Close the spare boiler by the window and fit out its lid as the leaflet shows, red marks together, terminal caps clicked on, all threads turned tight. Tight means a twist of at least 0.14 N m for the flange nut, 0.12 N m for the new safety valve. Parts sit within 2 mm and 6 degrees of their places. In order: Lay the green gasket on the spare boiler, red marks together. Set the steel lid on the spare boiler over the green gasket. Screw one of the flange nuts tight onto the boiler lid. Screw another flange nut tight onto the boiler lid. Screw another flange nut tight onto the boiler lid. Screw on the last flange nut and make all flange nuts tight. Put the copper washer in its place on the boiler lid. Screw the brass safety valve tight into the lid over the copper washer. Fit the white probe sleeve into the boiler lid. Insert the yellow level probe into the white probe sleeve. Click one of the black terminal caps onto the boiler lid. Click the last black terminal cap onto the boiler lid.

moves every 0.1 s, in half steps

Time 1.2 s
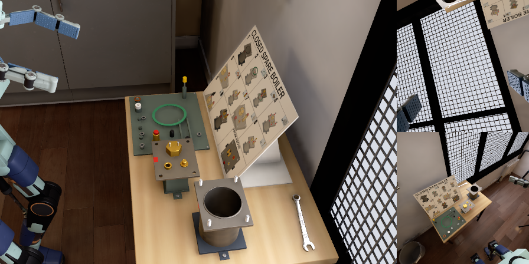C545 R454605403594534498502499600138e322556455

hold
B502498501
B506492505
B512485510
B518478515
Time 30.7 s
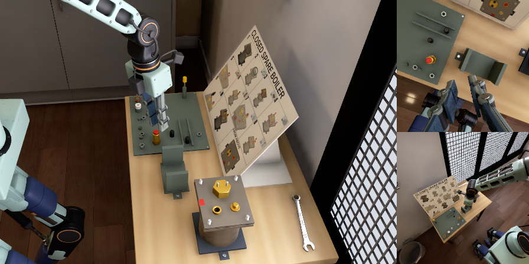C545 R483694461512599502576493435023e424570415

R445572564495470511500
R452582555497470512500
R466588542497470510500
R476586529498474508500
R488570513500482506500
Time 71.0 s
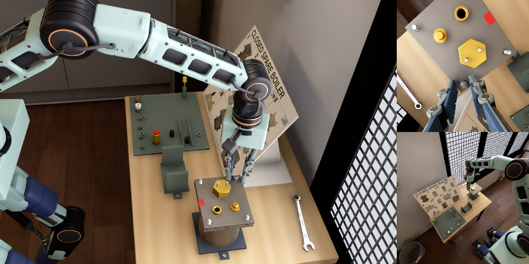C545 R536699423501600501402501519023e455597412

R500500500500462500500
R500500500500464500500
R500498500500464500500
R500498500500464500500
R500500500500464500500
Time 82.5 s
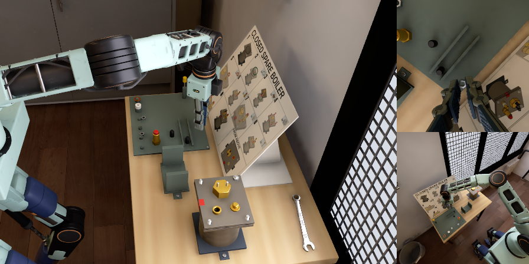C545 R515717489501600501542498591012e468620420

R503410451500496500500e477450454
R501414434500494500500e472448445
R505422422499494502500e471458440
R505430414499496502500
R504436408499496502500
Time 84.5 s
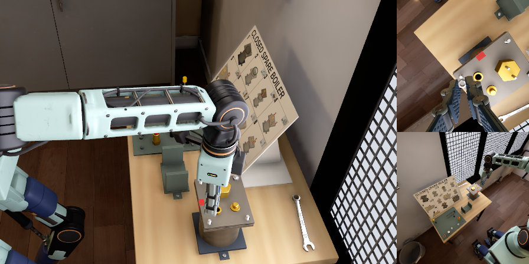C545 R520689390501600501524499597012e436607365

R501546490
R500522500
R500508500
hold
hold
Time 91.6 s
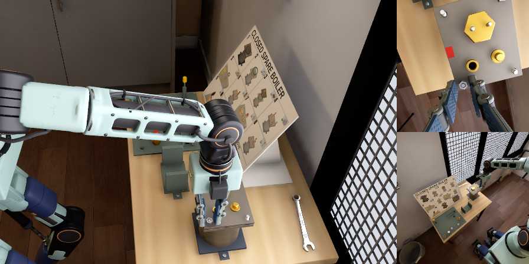C545 R519697390502600500596498527022e437604369

R499500502500394500500e498528477
R500502500499394502500
R500504500499394502500
R502502501500416500500
R500500500500460500500e499514489
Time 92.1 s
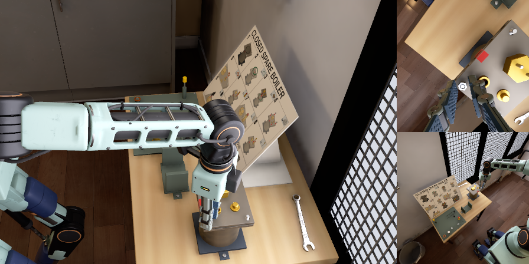C545 R519698390501600500541499591022e437610364

hold
hold
R500502500500500500478
hold
hold
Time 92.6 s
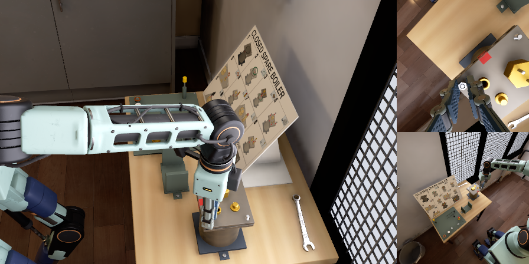C545 R519698390501600500532499595013e437611363

hold
hold
hold
R500498500502508501500
R500500500502544501500
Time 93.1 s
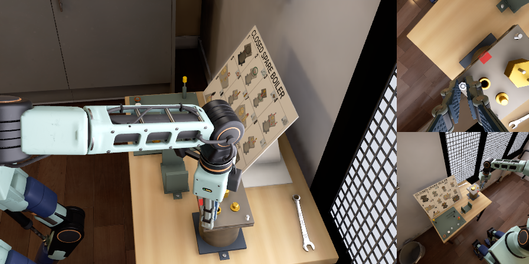C545 R519698390501600501534499594012e437611363

R500500500500584500500
R500500500500604500500
R500500500500606500500e499476518
R500500500498608499500
R498500499498606499500
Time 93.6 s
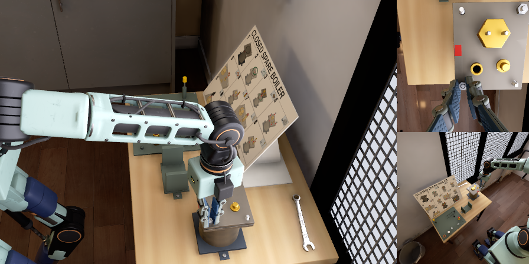C545 R519698390501600501592498540012e437604369

R498500499500606500500e501476521
R498500499500606500500
R498500499500606500500
R498500499500606500500e504480524
R498500499499606502500
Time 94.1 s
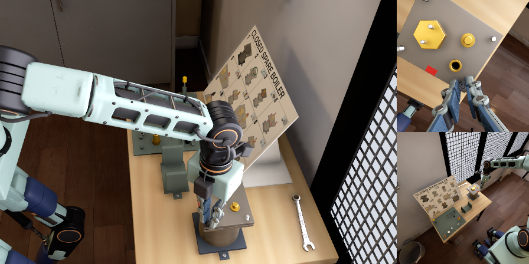C545 R519698390502600501577499436012e437598375

R498500499499606502500
R498500499500606500500
R498500499500608500500e503482526
R498500499500606500500
R498500499500606500500
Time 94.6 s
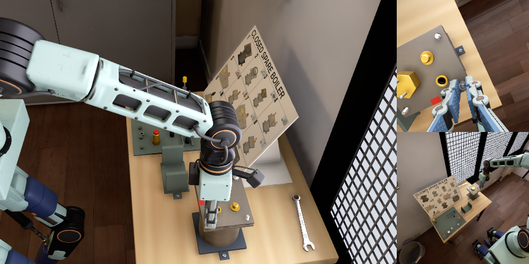C545 R519698390502600501488501401012e439593383

R498500499499608502500
R498500499499608502500e507488529
R498500501500608500500
R498500501500608500500
R498498501500608500500
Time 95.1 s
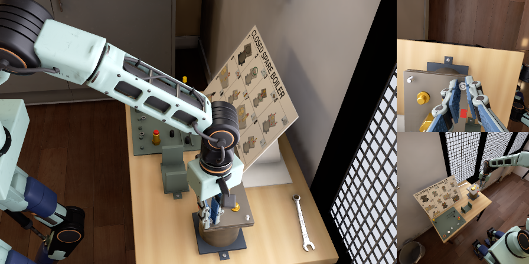C545 R519699390501600501409502458012e440589391

R499498502500606500500e505492528
R499498502500606500500
R499498502500606500500
R499498502500608500500
R499498502500600500500e506496524
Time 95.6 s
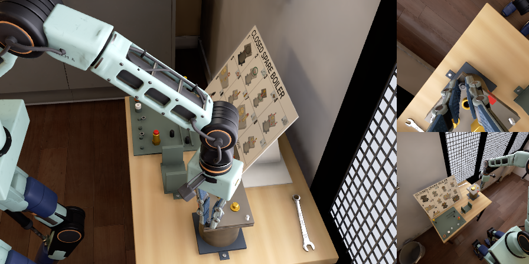C545 R519699390501600501416500554012e442587400

R499498502500562500500
R500498500500520500500
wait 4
R500496500
hold
hold
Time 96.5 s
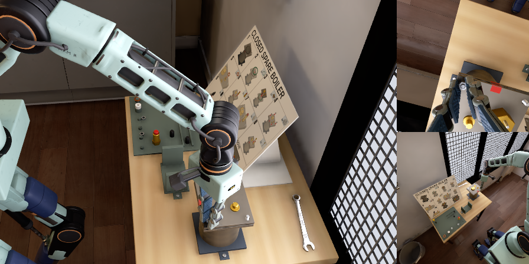C545 R519699390501600501434500575012e442587401

R500496500500500500510
hold
hold
hold
R500500500500476500500
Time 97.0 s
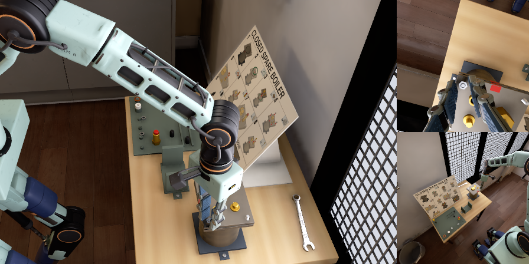C545 R519698390501600501432500573022e442587401

R499500502500434500500
R500500500500404500500
R500500500499394502500
R500500500499394502500e495508465
R500500500500392500500
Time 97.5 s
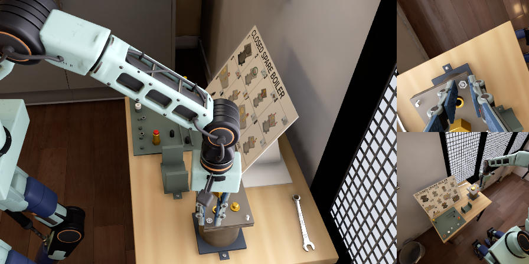C545 R519698390501600501400501492022e441588395

R499500498500392500500
R500500500500394500500
R499500502500394500500e494514467
R500500500500392500500
R501500498500392500500
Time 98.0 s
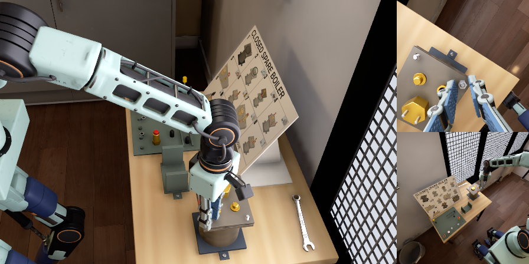C545 R519698390502600501446501416022e439590387

R500502500499394502500
R499502502499392502500e497520466
R500500500500394500500
R500500500500394500500
R500500500499394502500
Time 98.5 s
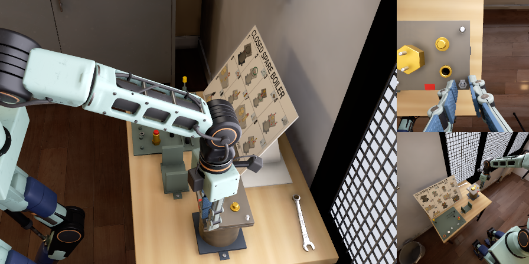C545 R519698390502600501550500414022e438595379

R500500500499392502500e498526470
R500502500500394500500
R500502500500394500500
R500500500500392500500e498526470
R500500500500394500500
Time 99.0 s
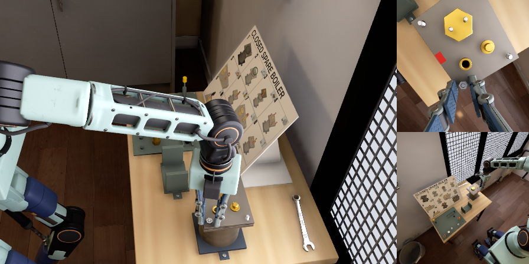C545 R519697390502600501600498496022e437601371

R500500500500392500500
R500502500499392502500
R500502500499392502500e500530477
R500502500500394500500
R500502500500394500500
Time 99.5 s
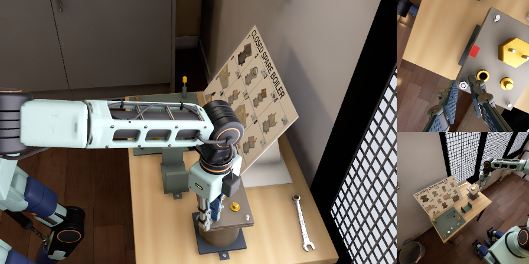C545 R519698390501600501565499576022e436608365

R499502502500416500500e500522485
R500502500500460500500
hold
R500498500500500500500
hold
R500500500
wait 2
R500502500
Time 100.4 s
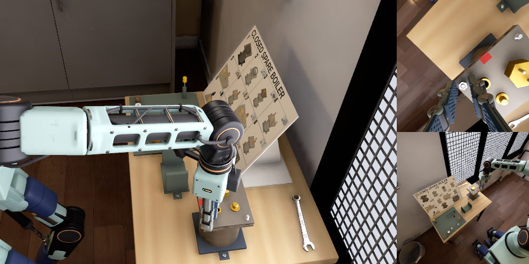C545 R519698390502600501532499595022e436611363

hold
R500502500
hold
hold
R500500500500500500478
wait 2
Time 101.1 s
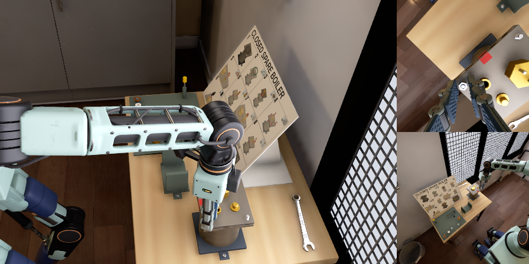C545 R519698390502600501532499595016e436611363

hold
hold
hold
R500500500500506500500
R500500500500544500500
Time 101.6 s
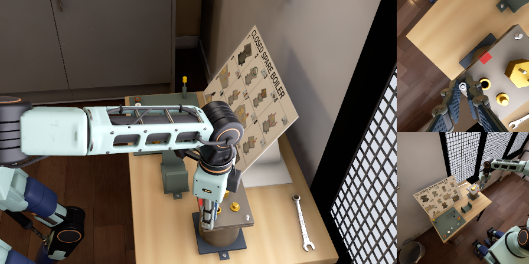C545 R519698390502600501534499594012e436611363

R500500500500584500500
R500498500500602500500e502478517
R500498500500608500500
R500498500500608500500
R501498498500608500500e502476521
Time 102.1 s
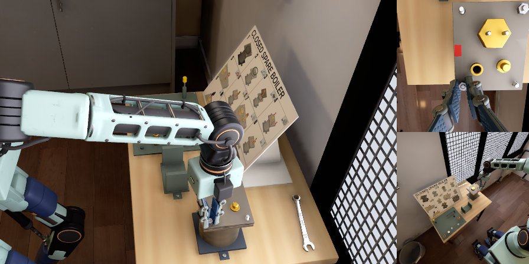C545 R519698390501600501595498531012e437605368

R501498498500606500500
R501498498500608500500
R500498500498606499500e503476526
R500498500498606499500
R500498500500608500500
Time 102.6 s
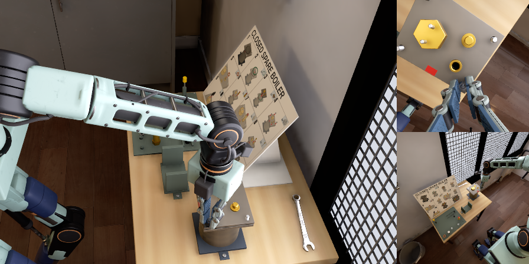C545 R519698390501600501578499437012e438599375

R500498500500608500500
R498498499500608500500e503480528
R498498499500608500500
R498496499500608500500
R500496500500606500500e505484528
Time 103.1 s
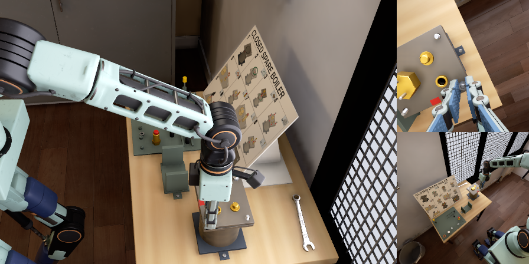C545 R519699390502600501498501400012e439593383

R500496500500606500500
R500496500500604500500
R499496502500606500500
R499496502500608500500e507488529
R499496502500608500500
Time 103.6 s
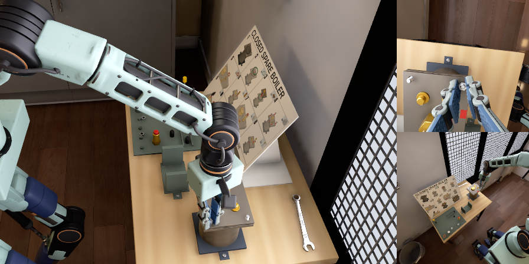C545 R519699390501600501410502457012e440589391

R499496502500608500500
R499496502500606500500
R501496502500608500500e507494527
R501496502500606500500
R501496502500598500500
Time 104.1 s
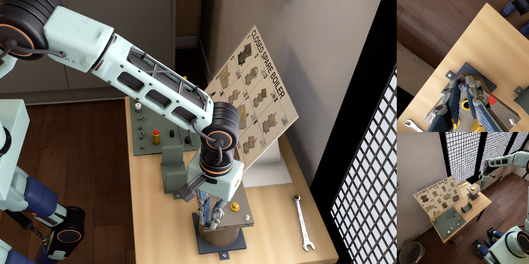C545 R519699390501600501416500554012e442587399

R501496502500562500500
hold
hold
hold
R502496501500500500510
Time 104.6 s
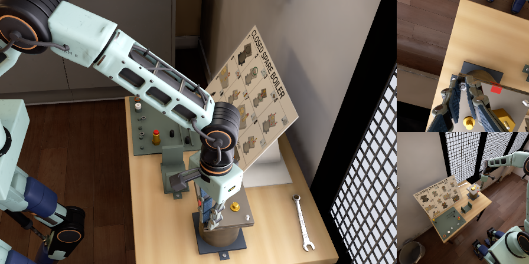C545 R519699390501600501434500575012e443587401

hold
hold
R498502499500498500500
R498502499500474500500
R500500500500432500500
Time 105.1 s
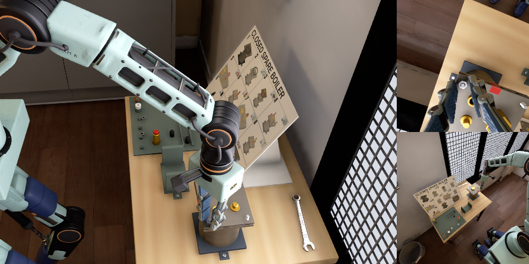C545 R519699390501600501429500570022e443587401

R500498500500402500500e492506469
R500498500500394500500
R498500499500394500500
R500500500500392500500
R501500498500394500500e495510465
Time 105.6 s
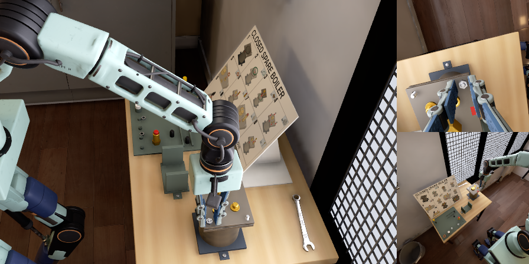C545 R519698390501600501404502472022e441588394

R500500500500394500500
R500502500500392500500
R499502502499392502500e494516467
R500500500499394502500
R500500500500394500500
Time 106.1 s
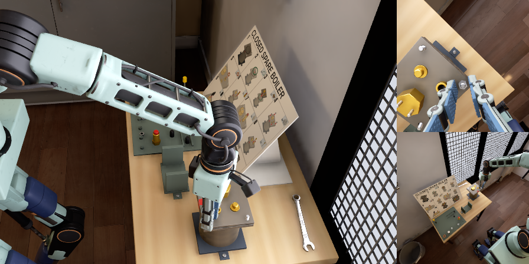C545 R519698390501600501473501404023e439592385

R500500500500394500500
R498500499500394500500e494520467
R500500500500394500500
R500500500500392500500
R499500502499394502500e498524470
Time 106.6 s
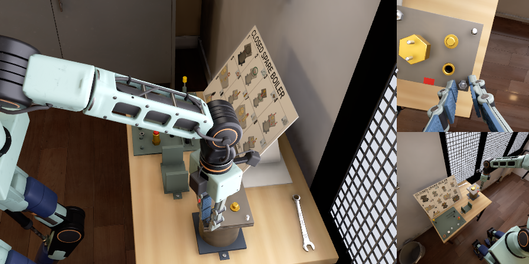C545 R519698390502600501567500425022e438596377

R500502500499394502500
R501502498500392500500
R500500500500392500500
R499500502500392500500e497526472
R502500501500394500500
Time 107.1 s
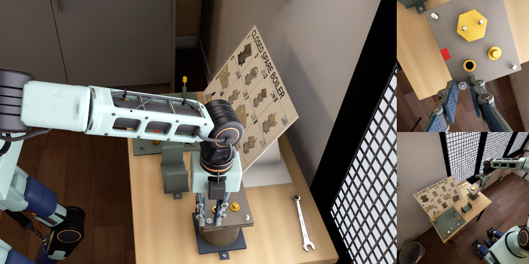C545 R519698390502600501599498516023e437603370

R500502500500394500500
R500502500499392502500e499528479
R500502500499392502500
R499502502502392501500
R499502502502416501500e498524483
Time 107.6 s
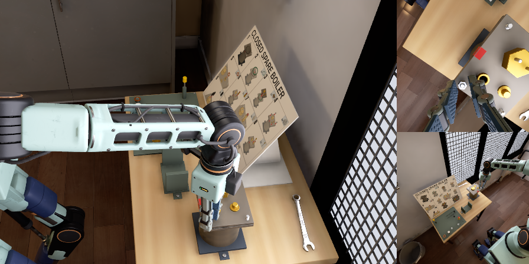C545 R519698390501600501541498591023e437610364

R500502500500460500500
R500502500500490500500
hold
hold
R500500500500500500478
hold
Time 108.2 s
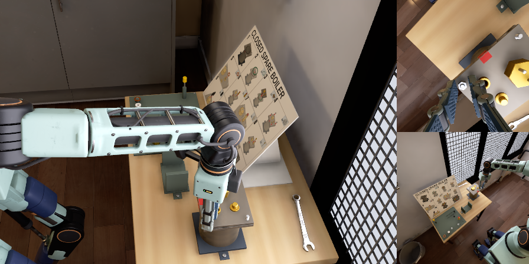C545 R519698390501600501531498595019e437612363

hold
hold
hold
hold
R500498500500524500500
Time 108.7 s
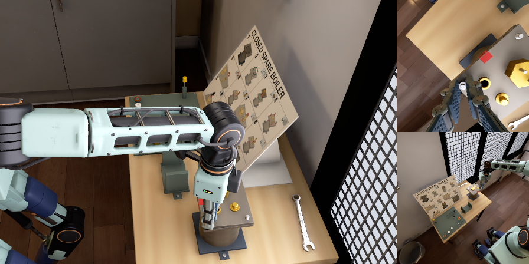C545 R519698390501600501531499595012e437612363

R500498500500568500500
R499498502500598500500e500476516
R498498501500606500500
R498498501500606500500
R498498501500606500500e501474521
